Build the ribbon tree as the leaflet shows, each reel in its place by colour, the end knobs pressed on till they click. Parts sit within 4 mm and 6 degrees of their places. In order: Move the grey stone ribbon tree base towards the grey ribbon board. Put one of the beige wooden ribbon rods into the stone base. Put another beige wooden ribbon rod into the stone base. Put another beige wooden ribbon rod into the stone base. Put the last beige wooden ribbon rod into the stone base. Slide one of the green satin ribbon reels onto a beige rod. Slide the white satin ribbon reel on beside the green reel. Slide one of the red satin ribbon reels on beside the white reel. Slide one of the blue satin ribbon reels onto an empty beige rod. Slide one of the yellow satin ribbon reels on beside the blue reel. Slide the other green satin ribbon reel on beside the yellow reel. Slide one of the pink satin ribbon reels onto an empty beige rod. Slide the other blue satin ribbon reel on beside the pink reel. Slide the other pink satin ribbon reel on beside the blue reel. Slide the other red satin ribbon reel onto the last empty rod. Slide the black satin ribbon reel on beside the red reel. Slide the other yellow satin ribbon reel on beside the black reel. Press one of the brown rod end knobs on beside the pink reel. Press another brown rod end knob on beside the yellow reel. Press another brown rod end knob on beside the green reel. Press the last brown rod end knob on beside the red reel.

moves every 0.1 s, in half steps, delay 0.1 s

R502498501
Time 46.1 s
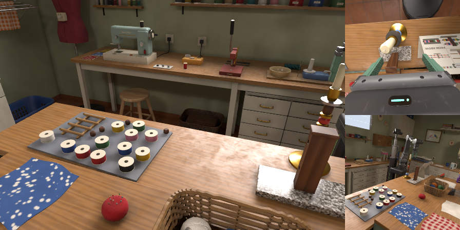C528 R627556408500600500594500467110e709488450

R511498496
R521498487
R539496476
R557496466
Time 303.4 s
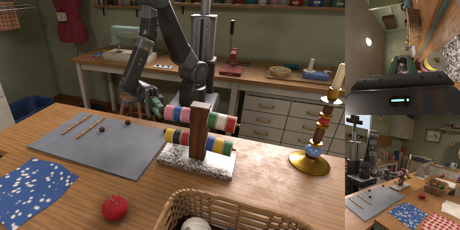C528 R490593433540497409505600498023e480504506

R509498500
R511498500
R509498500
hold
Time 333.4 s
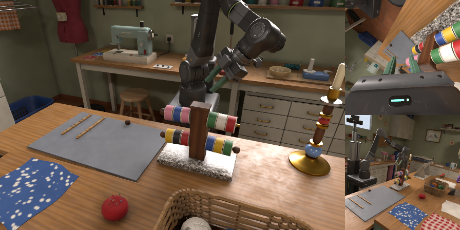C528 R531574446441578522530546417036e542491513

R407524546543466491500
R405526545542468488500
R405530541541470487500
R405530541541472486500
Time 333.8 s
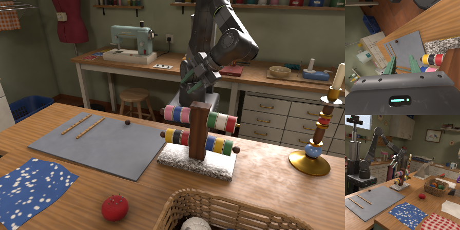C528 R509580457440573532554567449036e536489516

R404530538540474483500
R405532537538474480500
R408534536537474477500
R408534536533474475500
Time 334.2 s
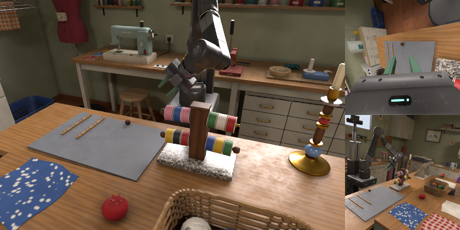C528 R488587465443571541571568482036e530490514

R407536537531476474500
R409536538530476472500
R410540539528474471500
R412542540525472469500
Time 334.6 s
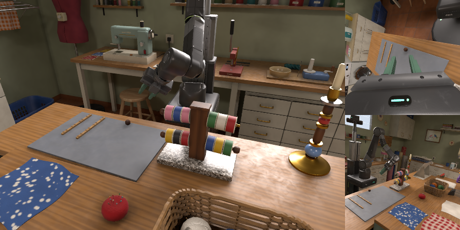C528 R469595473450572548585552511036e522491509

R416546541525472469500
R423552545525470468500
R437560542525470468500
R457570538525474469500
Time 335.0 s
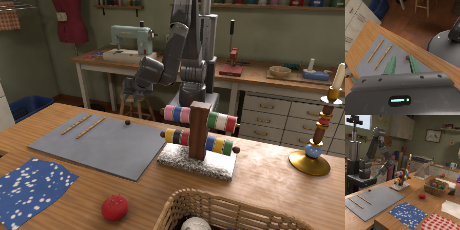C528 R451606483457574552589526537036e511494504

R474572528522480475500
R487564518518488484500
R495548511513494490500
R500532504508496492500
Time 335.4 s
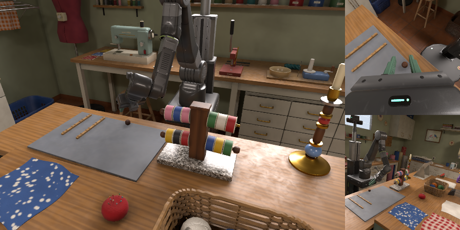C528 R446620488462572559586504550036e502501494

R501518503503498497500
R502508501
R502502501500500500500
hold
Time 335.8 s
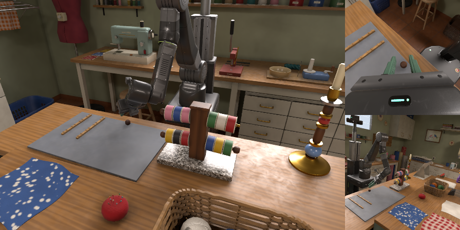C528 R446624488463571560586501552036e499505490

R501500503
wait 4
R502498501
R503498499
hold
R502500501
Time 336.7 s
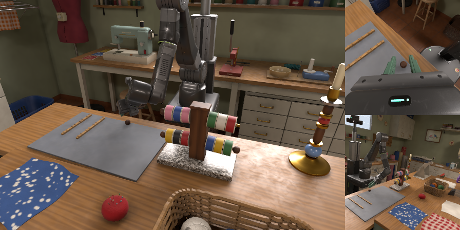C528 R446624488463571560586500552036e499505490

hold
hold
R502512501
R502526501
R501540503
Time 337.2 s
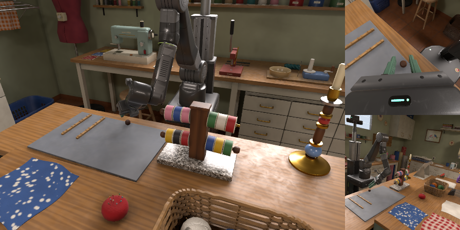C528 R447625488463571560586501552036e499505489

R501544503
R502536501
R502522501
R501510503500500500500
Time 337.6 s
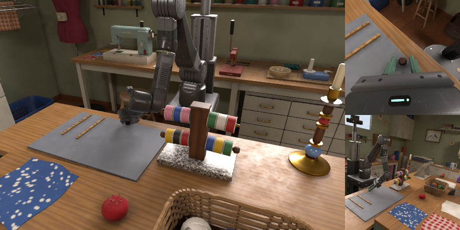C528 R447634488463571560586500552036e496511483

hold
hold
R502498501500500500464
R502500501
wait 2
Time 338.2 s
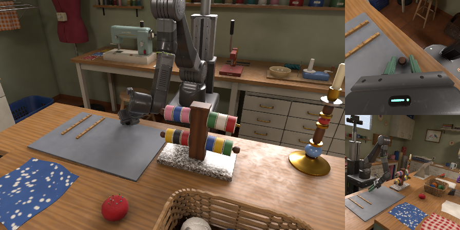C528 R447635488463571561586500552036e495512482

hold
hold
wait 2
R502484501
R502468501
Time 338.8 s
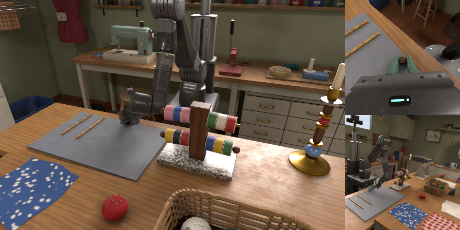C528 R447635488463571561586500552022e495512482

R505458502498498499500
R513452501499496502500
R529444498502486501500
R545436496508476501500
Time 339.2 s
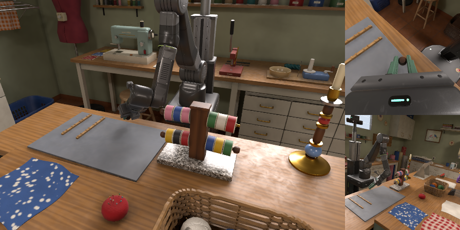C528 R448627488462571559585501553022e499506488

R553432493518466499500
R555432489527458499500
R554436487533456499500
R552440486535456500500
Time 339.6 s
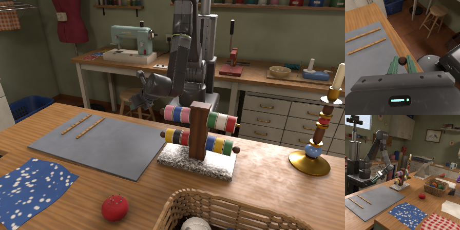C528 R458613486448564557569493572022e512498496

R552442482537456501500
R553442480536456503500
R554444476535454505500
R556446472535454505500
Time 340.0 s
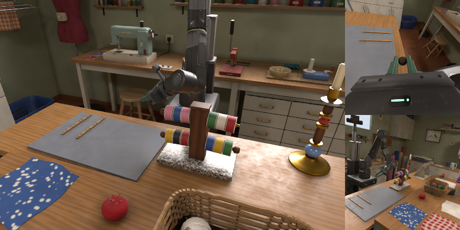C528 R470600482429549551543472586022e524495500

R560448468534456507500
R562448464534456508500
R568450460535456509500
R572452456535458511500
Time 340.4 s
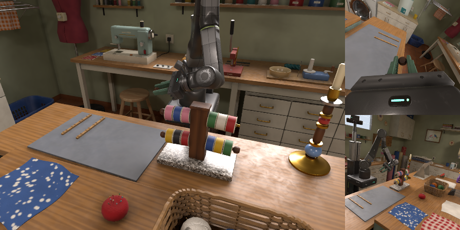C528 R483589475413534534515451586022e534493505

R579456450534458513500
R583460447536458514500
R587464442536460514500
R589470439533464515500
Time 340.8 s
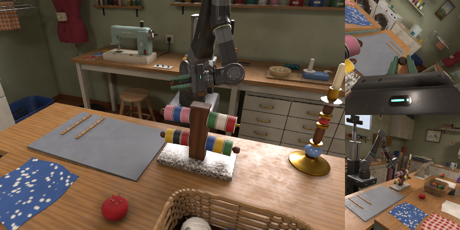C528 R500579464403520512494430571022e544493508

R589480437530468516500
R591488438530470516500
R591496438532472516500
R590504435532474516500
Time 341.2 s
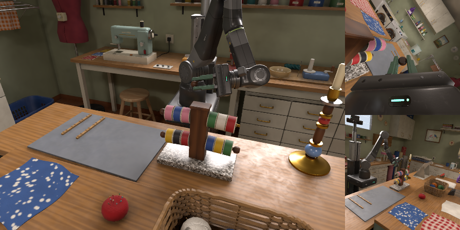C528 R520574451401508490488414550022e554497505

R588514434532476516500
R588522436532476516500
R585530437532478516500
R582540438532478516500
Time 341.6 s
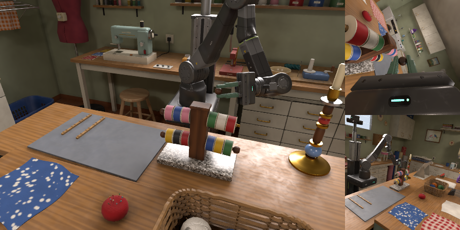C528 R540577437404500474493404525022e566504498

R576548442530480516500
R567552447526484511500
R550550457516490507500
R533544466509494504500
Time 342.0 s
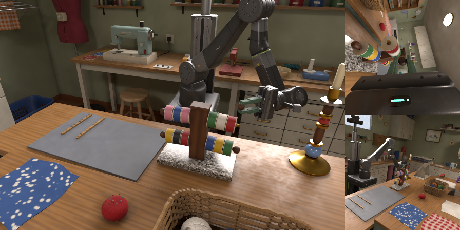C528 R557586425408497460502400503022e577515491

R514530478
R503518488502500501500
R496508494
hold
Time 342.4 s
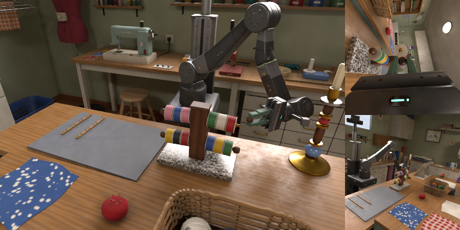C528 R562593419409497458504400499022e581522486

R497500501
R497500501
hold
hold
hold
